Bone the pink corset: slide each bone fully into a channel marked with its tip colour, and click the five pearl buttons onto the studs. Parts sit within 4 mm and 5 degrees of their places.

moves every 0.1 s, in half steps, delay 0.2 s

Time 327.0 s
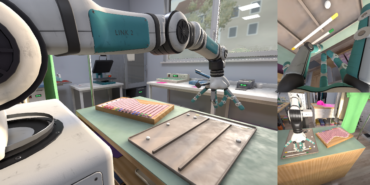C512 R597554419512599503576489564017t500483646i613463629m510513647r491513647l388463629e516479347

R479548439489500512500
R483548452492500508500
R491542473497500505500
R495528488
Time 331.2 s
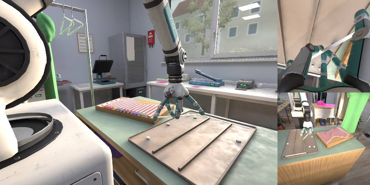C512 R534558395504600501481500598009t500486647i605466635m507510647r493510647l394466635e485427333

R426498483500462500500
R426498483499462502500
R428498483499462502500
R428498483499464502500
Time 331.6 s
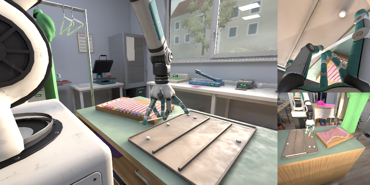C512 R518558392504600502454500589009t500486647i605466635m507510647r493510647l394466635e478422330

R428498483500464500500
R428498483500462500500
R430504484499464502500
R436510483499466502500
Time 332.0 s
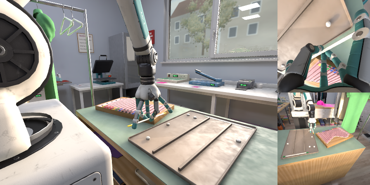C512 R503558389503600503431500573009t500486647i605466635m507510647r493510647l394466635e471419326

R452512487499474502500
R469508492499482502500
R483504495500490500500
R491502496502496501500
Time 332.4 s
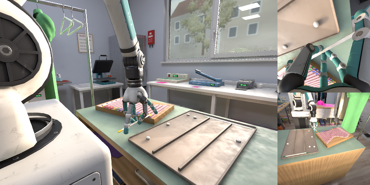C512 R492560387502600502418500558009t500486647i605466635m507510647r493510647l394466635e467418326

hold
hold
hold
hold
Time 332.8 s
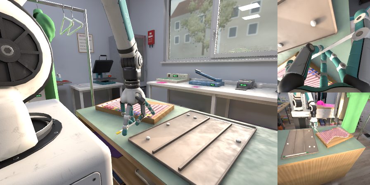C512 R491561386502600503417500556009t500486647i605466635m507510647r493510647l394466635e467418326

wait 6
R501498498
hold
hold
hold
R500506500500502500500
R501512502
R501520502
R501522502
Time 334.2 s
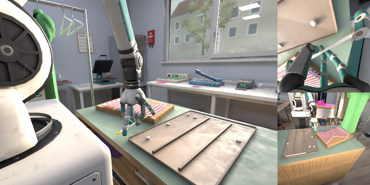C512 R491562387501600503418500557009t500486647i605466635m507510647r493510647l394466635e467418327

R505514505
R509502513
R519494523501500498500
R528492536502500499500
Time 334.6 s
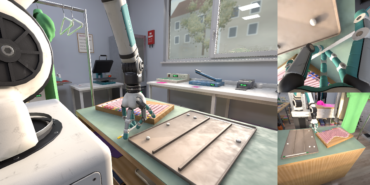C512 R492565389502600503418500557009t500486647i605466635m507510647r493510647l394466635e469420331

R538494551502500499500
R543498559
R538498553
R529498541502500499500
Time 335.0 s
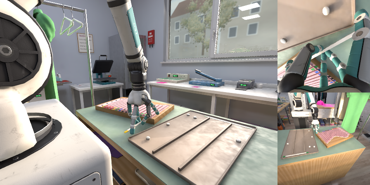C512 R500565399502600503418500557009t500486647i605466635m507510647r493510647l394466635e472425336

R517498523
R508498510
hold
hold
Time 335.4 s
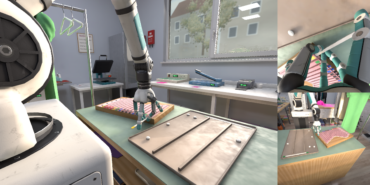C512 R504565406503600504418500557009t500486647i605466635m507510647r493510647l394466635e474427339

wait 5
Rt500501499m499499499r501499499
Rt500499500m500499500r500499500
R501496498m500501500r500501500
Rm501501500r499501500
Rt500499500r499502500
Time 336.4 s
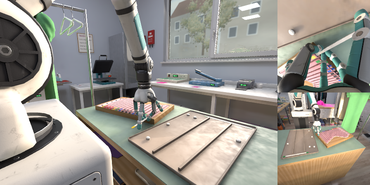C512 R504565406503600504418500557011t500485647i605466635m508510647r493510647l394466635e474427339

Rm501502500
Rt500497500m502502500r499502500
Rt500499500i504499497m502503500r498502500l497499497
Ri506498496m501502500l495498496
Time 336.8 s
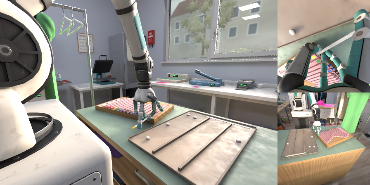C512 R504564406503600504418500557014t500484647i605466635m509512647r492512647l394466635e474427339

Rl494498495
R495492488i504499497
R483480471l498499498
R470478447i501500499
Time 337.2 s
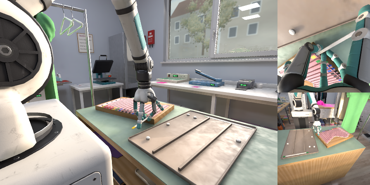C512 R504564406503600504418500557017t500483647i611464631m510513647r490513647l389464631e474427339

R460488423
R453498409i501500499l499500499
R450500404
R455500410
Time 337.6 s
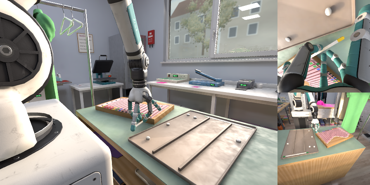C512 R496562391503600505418500557017t500483647i611464631m510513647r490513647l388464630e469420329

R462500422
R473506445
R486518474
R504522501
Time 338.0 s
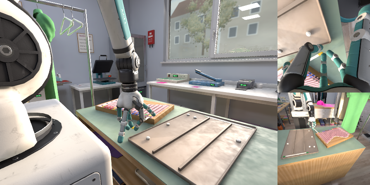C512 R488562376503600505418500557017t500483647i611464631m510513647r490513647l387464629e465415320

R520512526
R534500546500498500500
R546496563
R551498573
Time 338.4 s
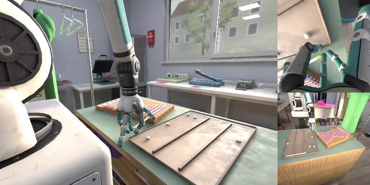C512 R491565380503600504417500556017t500483647i611464631m510513647r490513647l387464629e467417326

R553498576
R550496569
R543496559
R532496545
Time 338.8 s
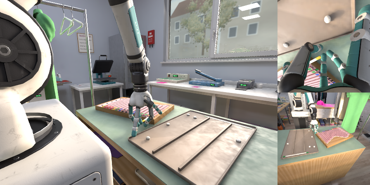C512 R502565396503600504417500556017t500483647i611464631m510513647r490513647l387464629e473424334

R521498530
R512498516
R505498505
Rr499500500
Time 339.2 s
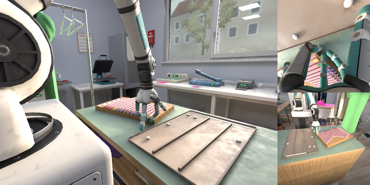C512 R507565404503600504417500556017t500483647i611464631m510513647r492513647l387464629e476427338

Rr497500500
hold
R498488493
R493470488r496500501
R502456486500506500500
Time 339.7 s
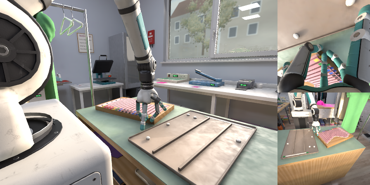C512 R507564404503600504417500556017t500483647i611464631m510513647r491513646l387464629e475427338

R523456491500518500500r500500501
R545470495499528502500r501500500
R558486499499532502500
R562496500499534502500
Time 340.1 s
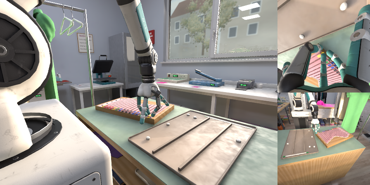C512 R511556402503600504424500565018t500483647i611464631m510513647r490513647l387464629e475424334

R564498500500536500500
R564498500500536500500
R562498500500536500500
R562500500500536500500
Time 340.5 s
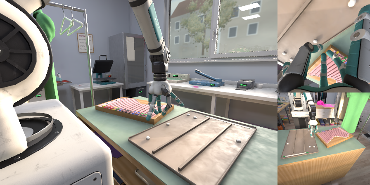C512 R525556403503600503444499583017t500483647i611464631m510513647r490513647l387464629e481427335

R562500500500536500500
R562498500500536500500
R562498500500536500500
R562498500500536500500
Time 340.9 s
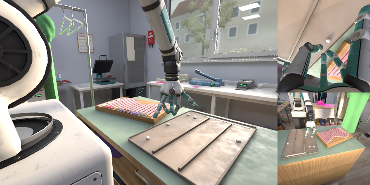C512 R538556403503600502468499595017t500483647i611464631m510513647r490513647l387464629e488432337

R564500500499536502500
R564500500500536500500
R562498500502536501500
R562498500502536501500
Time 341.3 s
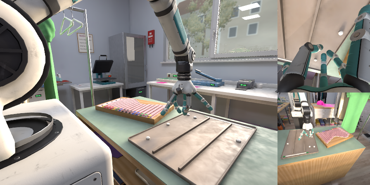C512 R552557404502600500494500600017t500483647i611464631m510513647r490513647l387464629e495438339

R562498500500536500500
R562500500500536500500
R562498500502536501500
R562498500502536501500
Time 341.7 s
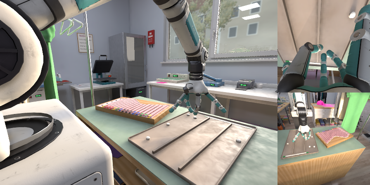C512 R565557404502600500521499598017t500483647i611464631m510513647r490513647l387464629e502444340

R562498500500536500500
R562500500500536500500
R564500500502536501500
R562498500502536499500
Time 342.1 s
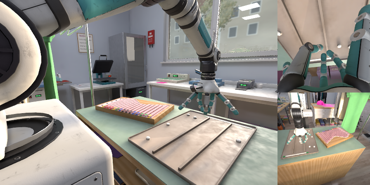C512 R579557405501600500546500589017t500483647i611464631m510513647r490513647l387464629e509454341

R562498500502536499500
R562504502502534501500
R561516503502532501500
R548528504500526500500
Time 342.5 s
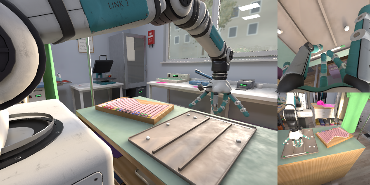C512 R592557405501600501568499573017t500483647i611464631m510513647r490513647l387464629e516467342

R528532503501514498500
R512526501
R504514501
hold
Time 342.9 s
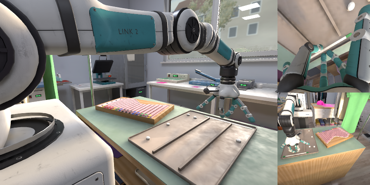C512 R600563407501600501576499565017t500483647i611464631m510513647r490513647l387464629e520483343

hold
hold
hold
hold
hold
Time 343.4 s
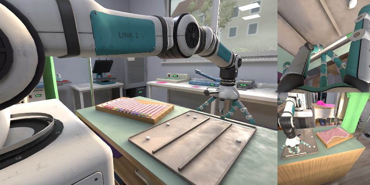C512 R600564407501600501576498565017t500483647i611464631m510513647r490513647l387464629e520485343

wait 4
R497498495
hold
hold
hold
R499508498
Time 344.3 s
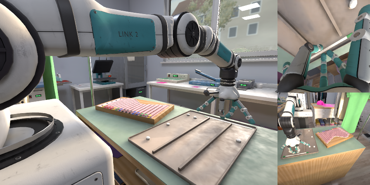C512 R600564407501600501576498565017t500483647i611464631m510513647r490513647l387464629e520484343

R499520498
R497526497
R497524497
R499514498
R499504496
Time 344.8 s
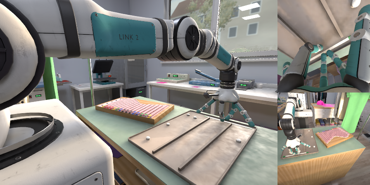C512 R599569407501600501576499565017t500483647i611464631m510513647r490513647l387464629e520487343

R492504490m500501500
R485504486
R480502480
R480502482
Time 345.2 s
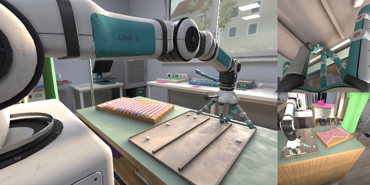C512 R599569406502600501576498565016t500483647i611464631m509513646r491513646l387464629e520483343

R488494489
R497486495
R507474506
R512468516
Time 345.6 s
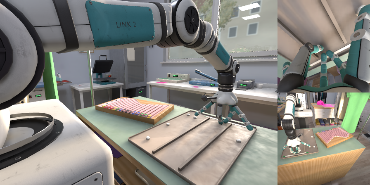C512 R596569404501600501576498565016t500484647i611464631m509513646r491513647l387464629e519476342

R512468518502500499500
R511472515
R506480508
hold
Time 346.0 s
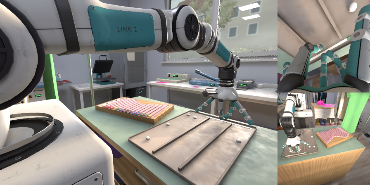C512 R599564407502600502576497565017t500484647i611464631m509513646r491513647l387464629e520482343

hold
hold
hold
hold
hold
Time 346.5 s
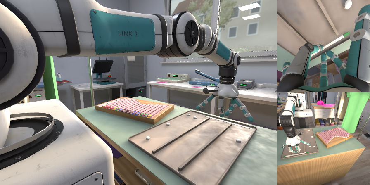C512 R599562408502600502576497565017t500484647i611464631m509513646r491513647l387464629e520483343

R503512495
R508524494
R506530493501500498500
R501524496
R499518496
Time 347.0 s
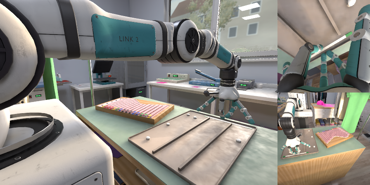C512 R601567408502600502576497565017t500484647i611464631m509513646r491513647l387464629e521488343

R499516496
R499508498
hold
hold
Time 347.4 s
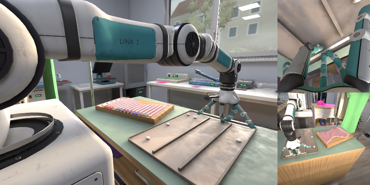C512 R601570408503600502576496565016t500484647i611464631m509513646r491512646l387464629e521490344

hold
Rr500502501
Rm501501501
hold
Rm501502502r499503501
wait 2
R496504493
R494504492
R490504489r500502502
R488504489r500500501
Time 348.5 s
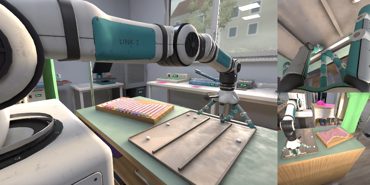C512 R601569408503600503576496565017t500484647i611464631m509513646r490514646l387464629e521488343

R487504486m502501501
R487506486
R487506488r499498500
R488506489
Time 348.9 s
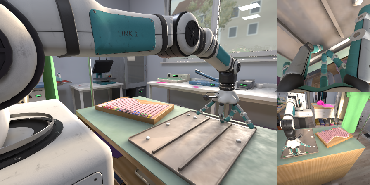C512 R599569407503600503576496565018t500484647i611464631m509514647r491515647l387464629e520481343

R492504492
Rm503499501r499499500
Rm502500500r500500499
Rm502500500
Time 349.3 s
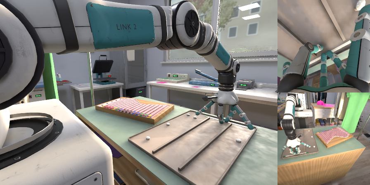C512 R598570405503600502576496565017t500484646i611464631m510514647r490513647l387464629e519478342

hold
Rm500499500
Rm499500500
Ri502499498
Rt500498501
Rm498499499
hold
R499492498
R501484498
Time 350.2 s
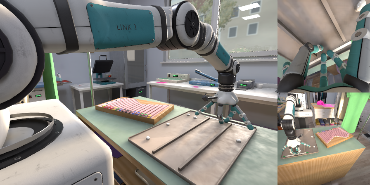C512 R598570405503600502576496565016t500484646i613463629m510513647r490513646l387464629e519479343

R509482506502500499500
R515486512t500501499
R517494513
R514500510
